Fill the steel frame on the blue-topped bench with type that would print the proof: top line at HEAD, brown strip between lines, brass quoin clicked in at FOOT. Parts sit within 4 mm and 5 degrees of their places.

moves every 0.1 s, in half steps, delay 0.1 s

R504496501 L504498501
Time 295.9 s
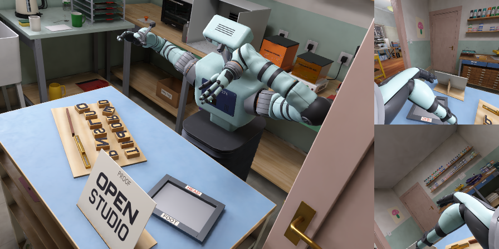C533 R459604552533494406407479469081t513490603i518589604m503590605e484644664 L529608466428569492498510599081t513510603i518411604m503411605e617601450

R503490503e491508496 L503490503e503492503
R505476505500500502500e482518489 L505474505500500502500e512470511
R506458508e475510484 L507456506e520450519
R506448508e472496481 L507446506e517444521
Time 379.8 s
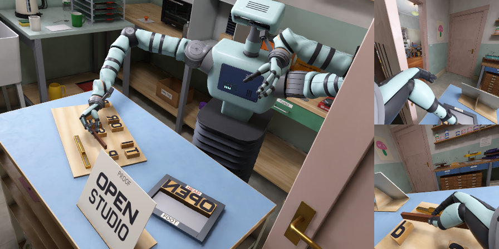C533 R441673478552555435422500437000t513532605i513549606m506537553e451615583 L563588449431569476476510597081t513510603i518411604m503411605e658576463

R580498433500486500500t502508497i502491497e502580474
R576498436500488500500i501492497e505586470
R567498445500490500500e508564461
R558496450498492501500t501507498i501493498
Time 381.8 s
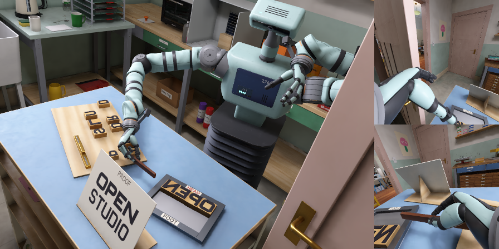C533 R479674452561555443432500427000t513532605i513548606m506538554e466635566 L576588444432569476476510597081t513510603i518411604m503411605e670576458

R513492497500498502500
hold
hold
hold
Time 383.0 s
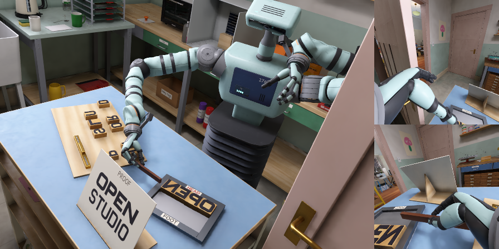C533 R488674444564555446436500423000t513532605i513548606m506538554e468638558 L577588444431569476476510597081t513510603i518411604m503411605e671576458

R573502438500488500500i501492497
R576502436500488502500t501509497i502490496
R576504436500488502500t501511496i502489496m500500499
R573504440500490500500t501512496i502488496
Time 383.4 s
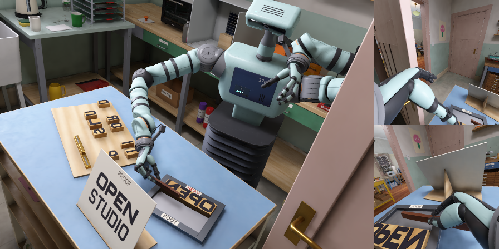C533 R506676428570555454445500417000t513531605i514548605m506538554e476643538 L576588444432569476476510597081t513510603i518411604m503411605e671576458

R563502446500492500500t501513495i502487495
R552502455500492500500t501514495i502486494m500500499e537492441
R536500470498494500500t502514495e527490459
R521496483
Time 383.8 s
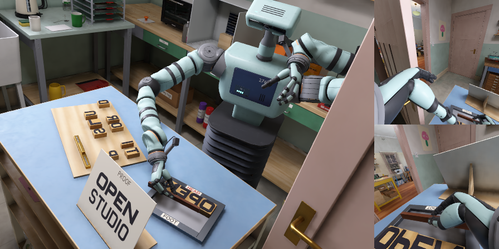C533 R519678417573554459451500413000t513532605i513548605m506538553e484642526 L577588443431569476476510597081t513510603i518411604m503411605e671576458

R512498493500500500500t501512496i502488496
R507496498t501508498i501492498
R504496501t501507498i501493498
Rm500500501
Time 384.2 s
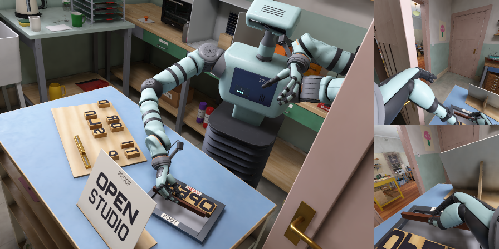C533 R521678415573554459451500413000t513532605i513548606m506538553e485642524 L577588444431569476476510597081t513510603i518411604m503411605e671576458

hold
Rm500500502
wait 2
R500496506
hold
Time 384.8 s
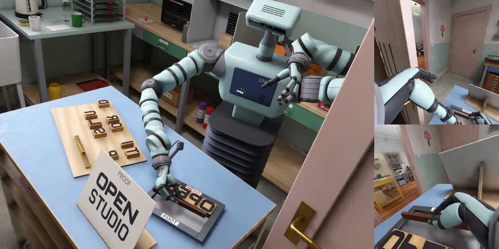C533 R521678415573554459451500413000t513532605i513548606m506538555e485642525 L577588444431569476476510597081t513510603i518411604m503411605e671576458

hold
R503496505500498500500
hold
hold
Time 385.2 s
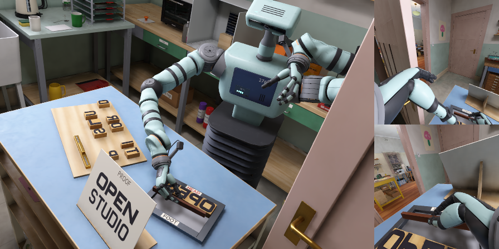C533 R521678415574554460452500412000t513532605i513548606m506538555e485642525 L577588444431569476476510597081t513510603i518411604m503411605e671576458

R503508503501502504500
R508516502504506507500
R510516500504506507500
R511514499502504507500
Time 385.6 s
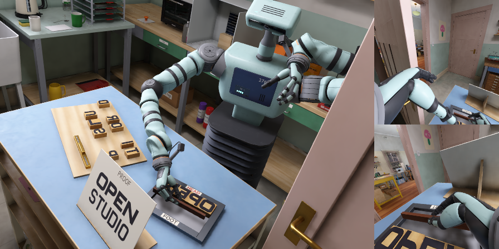C533 R522681415571558459450500413000t513532605i513548606m506538555e486644524 L577588444431569476476510597081t513510603i518411604m503411605e671576458

R511508499
R509502498
R506502500499500498500
R503502503497500495500
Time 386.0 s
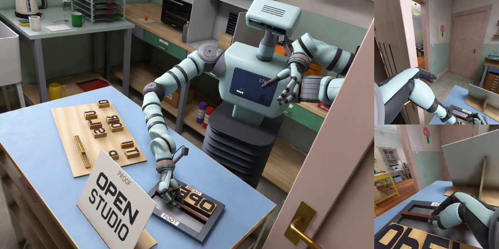C533 R524683414569559459449500414000t513532605i513548606m506538555e488645523 L577588444431569476476510597081t513510603i518411604m503411605e671576458

R503502503496500493500t501508497i501491497
R501502502t502510497i502490496m500500499
R501504502497500497500t501507498i501493497
R501506502499500498500t501506498i501494498
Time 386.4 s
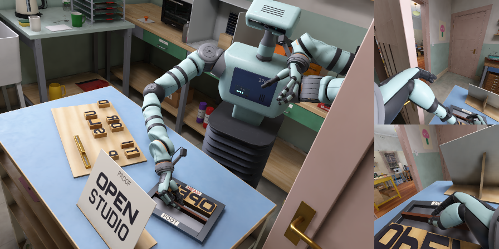C533 R523684414571556457449500414000t513532605i513548606m506538554e488646524 L576588444431569476476510597081t513510603i518411604m503411605e671576458

Rt500502500i500498500m500500501
R501498504t500499500i500501500m500500501
Ri500501500
Rt500498500i500502500
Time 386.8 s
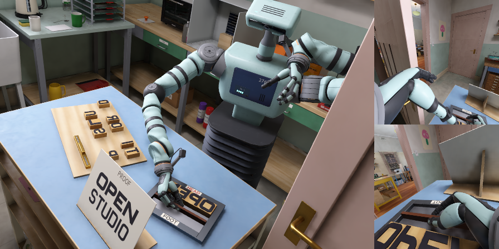C533 R523685414572555457449500414001t513530605i513550606m506538555e488646524 L577588444431569476476510597081t513510603i518411604m503411605e671576458

Rt500498500i500502500
Rt500494500i499505500m500500501
Rt500496500i499504500m500500502
Ri500502500m500498504
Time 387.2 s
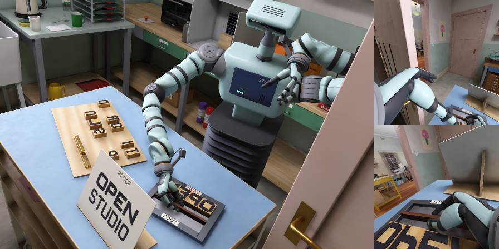C533 R523685414572555457449500414007t513526605i513553606m506538556e488646524 L577588444431569476476510597081t513510603i518411604m503411605e671576458

hold
Rm499500505
Rm499501505
hold
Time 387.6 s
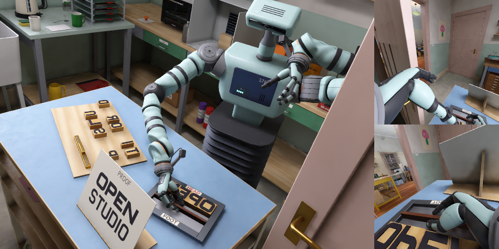C533 R523685414572555457449500414007t513525605i513554606m505536560e488646524 L577588444431569476476510597081t513510603i518411604m503411605e671576458

Rm500501504
R503500503
hold
Rm500500503
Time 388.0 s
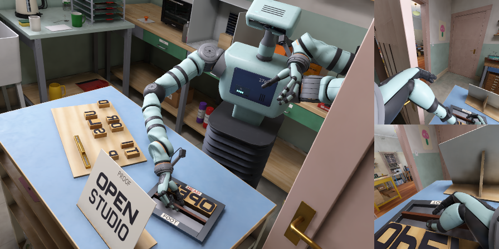C533 R523685414572555457449500414007t513525605i513554606m505536563e488646524 L577588444431569476476510597081t513510603i518411604m503411605e671576458

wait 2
R503486503t500498499i500502499
R503472503t500499499i500501499
R503470503509500498500t500493500i500506500m500500499
R503476505519498499500t500489500i499511500e495454480
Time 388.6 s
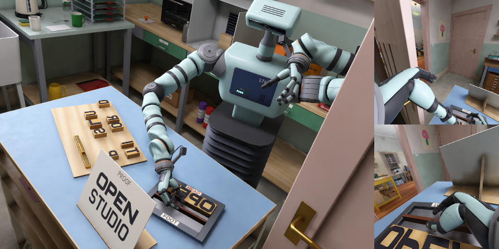C533 R523681414572556459449503414010t513523604i513555605m505537565e487644523 L576588443431569476476510597081t513510603i518411604m503411605e671576458

R503484505527496499500t500486500i499514500
R501488504533496498500t500489500m500500498
R503492503535494499500i500506500m500500499
R503492503535492499500
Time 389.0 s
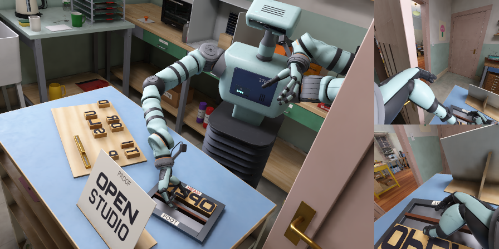C533 R524680415574562475452524416030t513510605i512569605m505537563e488635518 L577588444431569476476510597081t513510603i518411604m503411605e671576458

R501492502531494499500
R503494503527494500500
R503508505518494500500
R502522507510496500500
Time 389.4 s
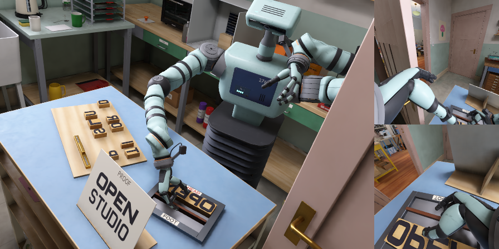C533 R524680416575565492456541420032t513509605i513570605m505537563e494632512 L577588444431569476476510597081t513510603i518411604m503411605e671576458

R506518516
R512508528
R517502533
R517498533
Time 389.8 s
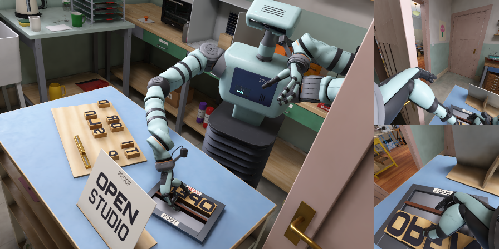C533 R527684420575565493456542420032t513509605i513570605m505537563e491633515 L577588444431569476476510597081t513510603i518411604m503411605e671576458

R514496528
R510496519
R506496510
R503496505500500498500
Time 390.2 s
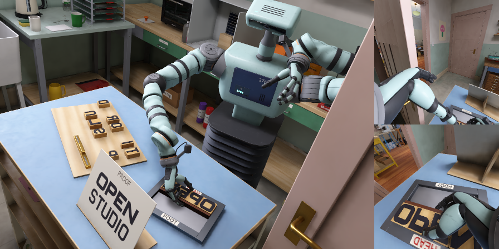C533 R529683424575565493456542420032t513509605i513571605m505537563e488632517 L577588444431569476476510597081t513510603i518411604m503411605e671576458

Ri500499500
hold
Ri500498500
R501486504495500503500
R501472504490500506500
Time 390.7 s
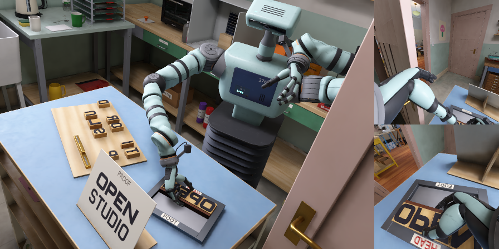C533 R529683424576565493457542420032t513509605i513571605m505537563e487632518 L577588444431569476476510597081t513510603i518411604m503411605e671576458

R493458511484502508500i500497500
R482452522479504511500t500497500i500501500e463466532
R458460543482508508500t500495500i500505500
R435474562484512504500
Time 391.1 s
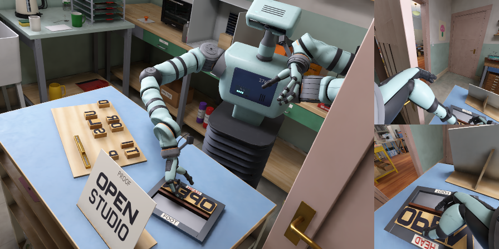C533 R526675427570569482452528417033t513508605i513570605m505537563e479625526 L577588444431569476476510597081t513510603i518411604m503411605e671576458

R425486570487512501500
R422494571492512498500
R423498569494514499500
R423498569494514500500
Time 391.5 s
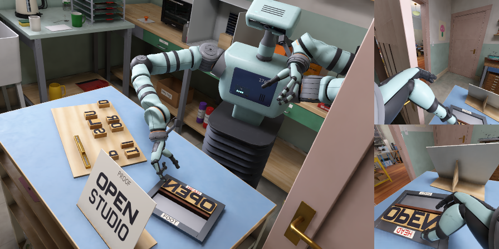C533 R509672441567567469443520420039t512504605i513574605m505537563e468624545 L576588444431569476476510597081t513510603i518411604m503411605e671576458

R425500570494512500500
R425498570492512500500
R425498570492514500500
R425498568494514500500
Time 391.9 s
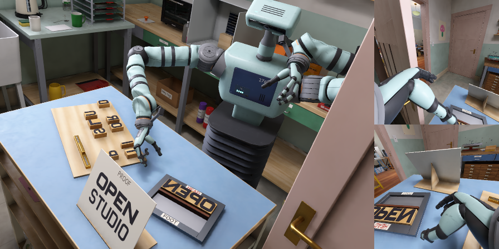C533 R491672456563565458435515426039t512504605i513574605m505537563e464621565 L576588444431569476476510597081t513510603i518411604m503411605e671576458

R425498568494512500500
R427498568492512500500
R427496568492514500500
R427496568494514500500
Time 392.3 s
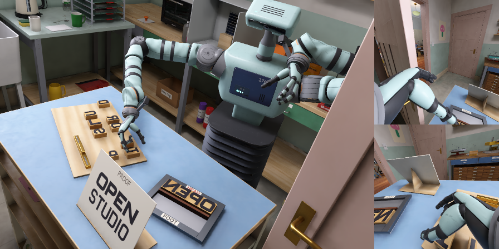C533 R474672471558563448428511432039t512504605i513574605m505537563e464615580 L576588444431569476476510597081t513510603i518411604m503411605e671576458

R427498568493512502500
R426498566493512502500e510454527 Le498500500
R426498566493514502500e510456519
R427496568491514502500e510472525
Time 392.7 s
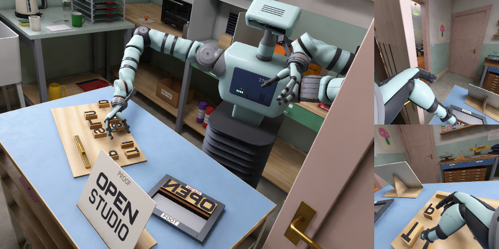C533 R457672486552560439421506439039t512504605i513574605m505537563e466605588 L576588444431569476476510597081t513510603i518411604m503411605e671576458

R427498568493512502500
R430500567493512502500
R438504559493512502500
R447510547496510501500
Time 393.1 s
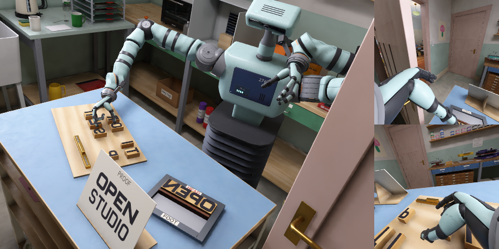C533 R440673500544557431415502447039t512504605i513574605m505537563e468602593 L576588444431569476476510597081t513510603i518411604m503411605e671576458

R468514529498506501500
R486516515
R494512507
R500504502
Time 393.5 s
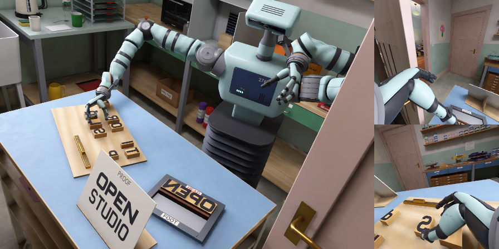C533 R434676506542556429414500450039t512504605i513574605m505537563e468604593 L576588444431569476476510597081t513510603i518411604m503411605e671576458

hold
hold
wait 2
R504496499
R505496497
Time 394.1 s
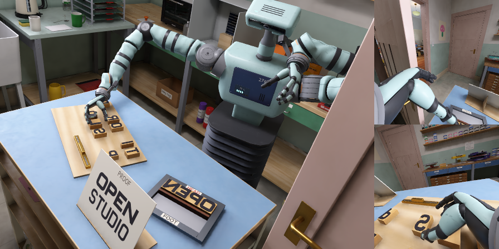C533 R433677506542557429413500450039t512504605i513574605m505537563e468604592 L576588444431569476476510597081t513510603i518411604m503411605e671576458

hold
hold
hold
R509502488
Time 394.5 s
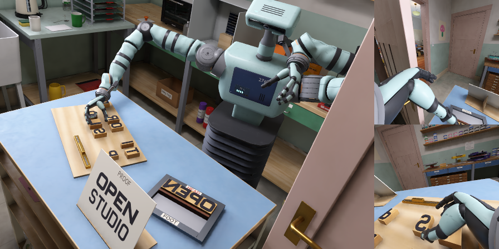C533 R434677506542557429413500450039t512504605i513574605m505537563e468605592 L576588444431569476476510597081t513510603i518411604m503411605e671576458

R517510473
R520516468500502500500
R522520470t500502500i500497500
R515522483t500505500i500495500
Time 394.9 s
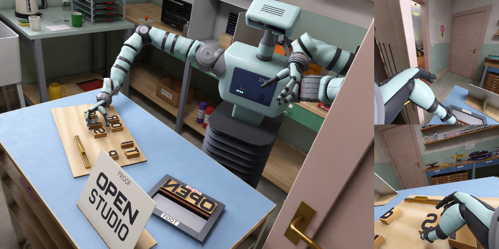C533 R437681499541557428413501450038t513504605i513574605m505537563e466608589 L576588444432569476476510597081t513510603i518411604m503411605e671576458

R508518494i500495500
R504510499t500504500i500495500
Rt500503500i500495500
Rt500499500i500499500
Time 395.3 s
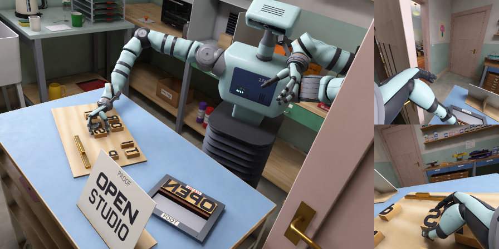C533 R438684498541556428413500451032t513508605i513568605m505537563e466611588 L576588444431569476476510597081t513510603i518411604m503411605e671576458

Rt500504500i500495500m500500499
Rt501510499i501490499m500500497
Rt501514499i501487499
R502494500m500500497
R502480500t501515498i502485498m500500497
R504464499
R513450491500496502500m500500497
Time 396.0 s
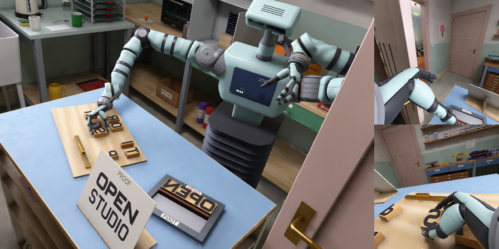C533 R438682498541556428413500451030t513510605i513567606m505537558e466609589 L576588444432569476476510597081t513510603i518411604m503411605e671576458

R526444480500492502500
R546456458500488500500
R563474439500482500500m500500498
R571488431500480500500
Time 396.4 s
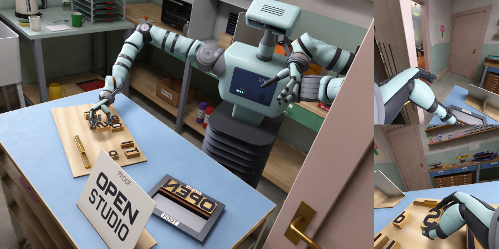C533 R445673491546557432417500444029t513510604i514567606m505537556e466606588 L576588444431569476476510597081t513510603i518411604m503411605e671576458

R576496428498480500500
R576496428498480500500m500501498
R573496430500480500500
R573496430500480500500
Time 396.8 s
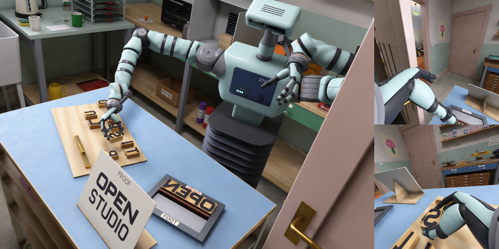C533 R461672475556556439426500432030t513510604i514567606m505537554e464611578 L576588444432569476476510597081t513510603i518411604m503411605e671576458

R573498430500480500500
R575498430500480500500
R575496430500482500500
R573496432500484500500
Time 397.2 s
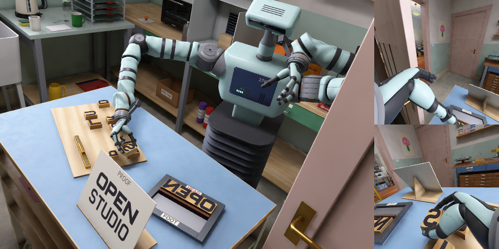C533 R477672459565556449438500422030t513510604i514567606m505538553e464613562 L576588444432569476476510597081t513510603i518411604m503411605e671576458

R573498432500486502500
R573498430500488502500
R573496430500490500500
R573496432500492500500
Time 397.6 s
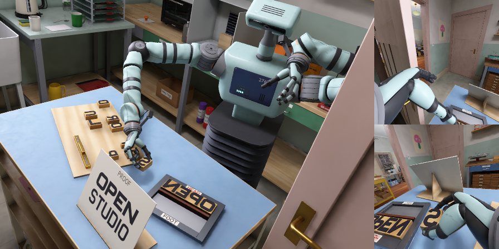C533 R493673443570557456447500415030t513510604i514567606m505538553e468615545 L576588444432569476476510597081t513510603i518411604m503411605e671576458

R573496432498494500500
R573496432
R573498432500498502500
R572498433
